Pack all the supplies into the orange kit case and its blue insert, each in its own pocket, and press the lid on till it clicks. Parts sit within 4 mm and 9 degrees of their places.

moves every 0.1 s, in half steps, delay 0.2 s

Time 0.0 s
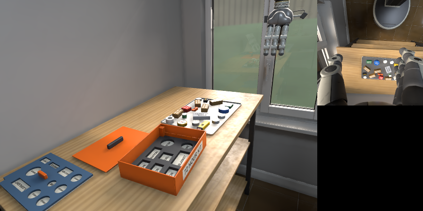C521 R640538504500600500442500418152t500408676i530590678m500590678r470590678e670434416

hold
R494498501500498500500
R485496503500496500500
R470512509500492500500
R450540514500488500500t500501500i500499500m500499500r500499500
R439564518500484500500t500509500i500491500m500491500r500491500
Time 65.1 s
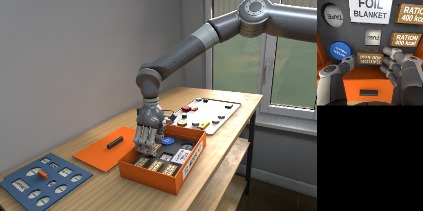C521 R486611426495600497452495413073t500452676i530544678m500548678r470543678e579501432

Rt500497500i500503500m500503500r500503500
Rt500495500i500505500m500504500r500505500
Ri500506500r500506500
Rm500501500
hold
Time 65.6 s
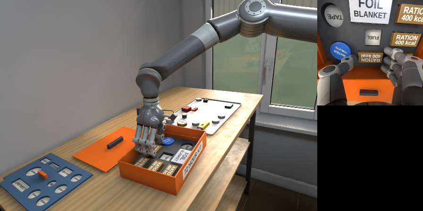C521 R486611426495600497452495413080t500448676i530548678m500551679r470548678e579501432

R502492501
R502480501
R503458503e511478506
R505432504e517464508
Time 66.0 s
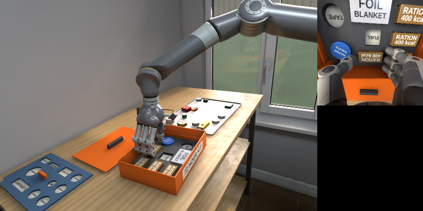C521 R486609426495600497452495413081t500447676i530551678m500552678r470550678e580499432

R510428526500508500500t500508500i500492500m500492500r500492500
R516448559501518498500t500512500i500488500m500488500r500488500
R522476584500524497500t500512500i500488500m500488500r500488500
R522494597500528497500t500502499i500499500m500499499r500499500
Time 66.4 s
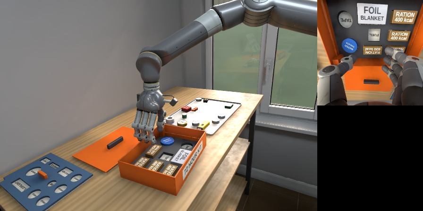C521 R489596433495600498446495416069t500453676i530544678m500545679r470544678e585491435

R525504600500530497500t500509498i500495499m500495499r500495499
R525506600500530497500t500503500i500499500m500498500r500499500
R524506601503530497500t500510499i500495500m500494500r500495500
R522506600503530497500t500501500i500498500m500497500r500498500
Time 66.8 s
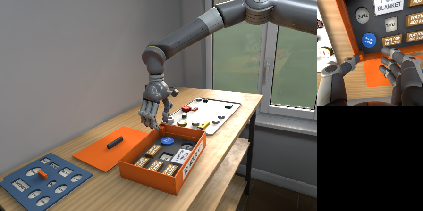C521 R494595455496600498428496430055t500461675i530538678m500539678r470538678e589492442

R523506598501530498500t500504500i500497500m500497500r500497500
R525508600501530498500t500498500i500499500m500499500r500500501e510534532
R524512601500530497500e504544524
R522520597500528497500m500501500e498554519
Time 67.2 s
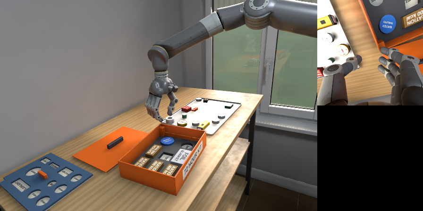C521 R500597477498600500414498449048t500464675i530536678m500536678r470536678e591498448

R519526585501526498500
R517536568501522498500r500500499
R511536547501514498500
R504534524501506498500
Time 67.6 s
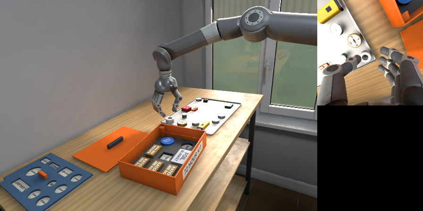C521 R505603496500600499405499467050t500462675i530536678m500536678r470536678e590511451

R502524510
hold
R500500503502502501500
hold
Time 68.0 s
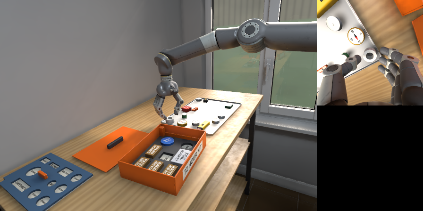C521 R506608500500600500405500470051t500462675i530536678m500536678r470536678e589517451

hold
hold
R500510500
R500522500
R498526499
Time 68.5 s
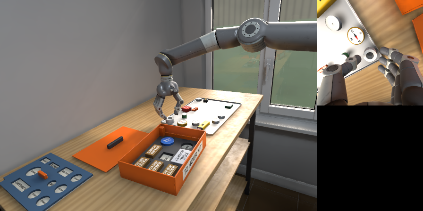C521 R506608500500600500404500471051t500462675i530536678m500536678r470536678e589517451

R498520499
R500510500
R500502500
hold
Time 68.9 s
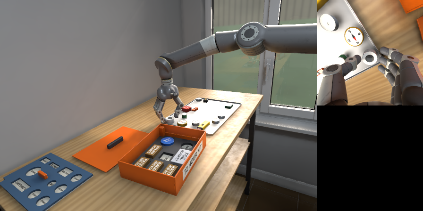C521 R506613500500600500404500471051t500462675i530536678m500536678r470536678e588520451

R500500500
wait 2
R500502500t500504500i500496500m500495500r500496500
hold
Ri500496500m500495500r500496500
Rt500501500i500499500m500499500r500499500
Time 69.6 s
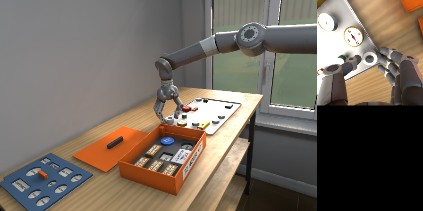C521 R506613500500600500404500471045t500465675i530533678m500533678r470534678e588521451

Rt500506499i500497499m500497499r500497499
R501498498t500501500i500500501m500499500r500500501
R501486498t500504500i500498500m500498500r500498500
R503472497t500506499i500497500m500495500r500497500
R506460477500504500500m500495499
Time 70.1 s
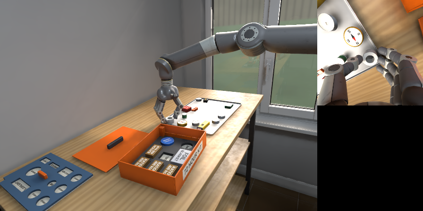C521 R506613499500600500404500471041t500467675i530531678m500531678r470532678e589519451

R512456450500512497500i500497500m500494499r500497500
R518458427500518497500t500503500m500495499
R519464413500520497500t500501500
R522466410500520497500i500501500m500496499r500501500
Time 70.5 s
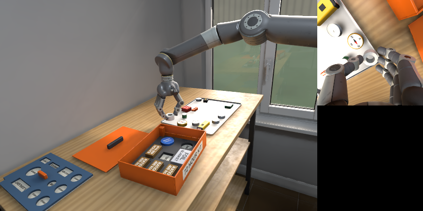C521 R507605492501600500403501477039t500469675i530527678m500531678r470528678e593502452

R522468410501522496500t500501500e518428478
R523468408498522496500t500501500r500502500e516438477
R520468408498522496500t500499500i500501500m500497499e513442472
R520468408498522496500e510446469
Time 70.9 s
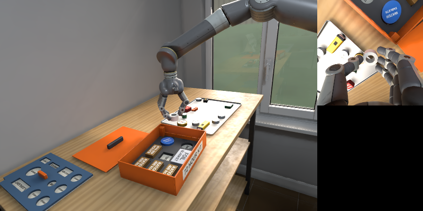C521 R512597471503600501400503493039t500468676i530528678m500531678r470529678e597485447

R520470408498520496500i500501500e509450466
R522478410498520496500t500501500m500498500e508458465
R520486411498522496500e504466467
R516498423498518496500
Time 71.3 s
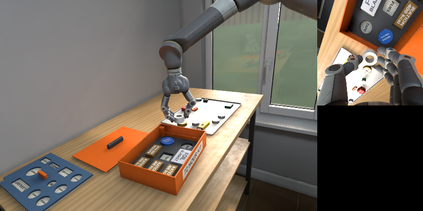C521 R516591451505600500401505510040t500467676i530529678m500530678r470530678e599473439

R513512439500514497500
R509522463498508499500
R505522484498504499500
R503516497
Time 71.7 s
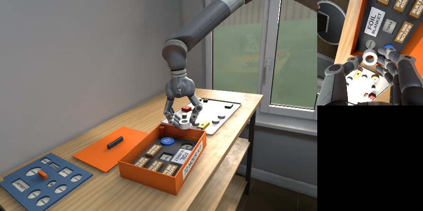C521 R519592435506600499403506523040t500467676i530529678m500530678r470530678e598470434

hold
hold
hold
hold
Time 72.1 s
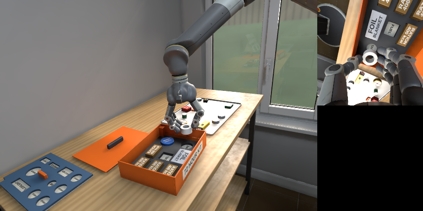C521 R520594434507600499403507524040t500467676i530529678m500530678r470530678e598471434

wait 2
R500514500
R499530502500500503500
R499548502
R500556500500500503500
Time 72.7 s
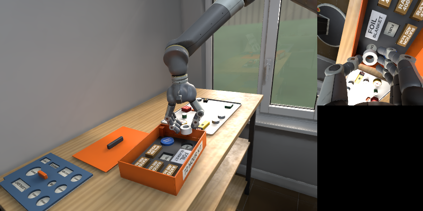C521 R520597434507600498403507524040t500467676i530529678m500530678r470530678e597472435

R500552500
R500538500
R500524500
R500516500
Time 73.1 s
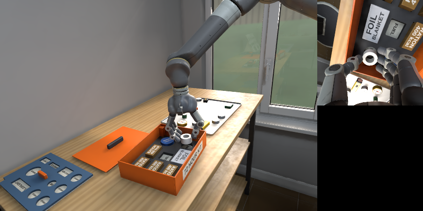C521 R520608434505600499403506524040t500467676i530529678m500530678r470530678e593478436

R500514500
R500512500
R500508500
hold
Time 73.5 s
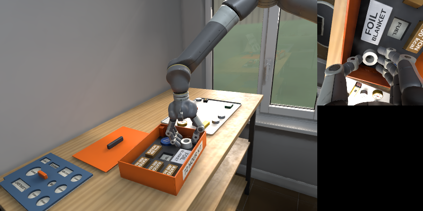C521 R520612434505600499403505524040t500467676i530529678m500530678r470530678e592480436

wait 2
Rt500501500m500499500
Rt500501500m500499500
Rt500498500i500502500m500502500r500502500
Rt500497500i500503500m500503500r500503500
Rt500495500i500505500m500504500r500505500
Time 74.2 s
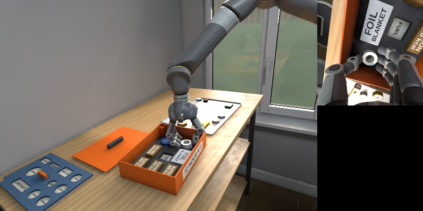C521 R520612434505600499403505524041t500466676i530529678m500531678r470530678e592480436

Ri500506500m500505500r500505500
hold
hold
R500492500
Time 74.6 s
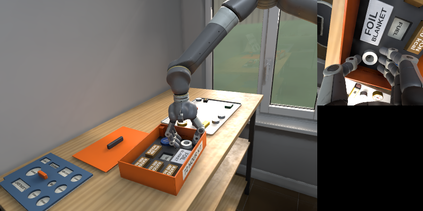C521 R520612434505600499403505524051t500462676i530535678m500536679r470535678e592480436

R500480500
R499458502e514480501
R496432505e523468500
R501430527500494500500t500503499i500499500m500498499r500499500
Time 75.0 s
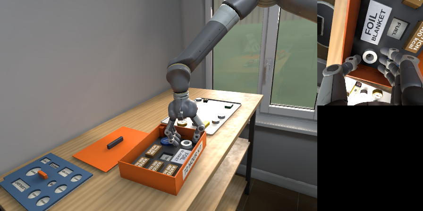C521 R519608434505600499403505524052t500462676i530536678m500537679r470536678e594477436

R506450559500482500500t500505499i500498500m500497499r500498500
R509474587500474500500t500502500i500499500m500499500r500499500
R509494600500472500500t500499500
R512506603502472501500
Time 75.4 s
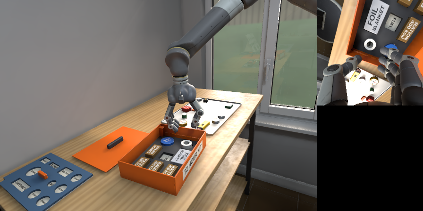C521 R520596446504600500401504512047t500465675i530535678m500535678r470535678e600473440

R514508601502472501500
R514508601502470501500
R514508604502470501500
R514506604502472501500e519534544
